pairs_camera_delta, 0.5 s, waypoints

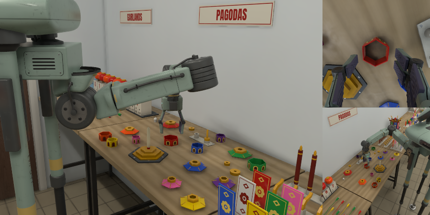R 44 95 1300, -1 96 27, 99 -2 11, 73. Base. Camera 507, 1 -96 -27

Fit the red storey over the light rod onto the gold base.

position x=-2 y=+37 z=+10 rotation rx=+0.0 ry=+1.2 rz=+0.3 | base forward=+0 left=+0 turn_left=+0.0
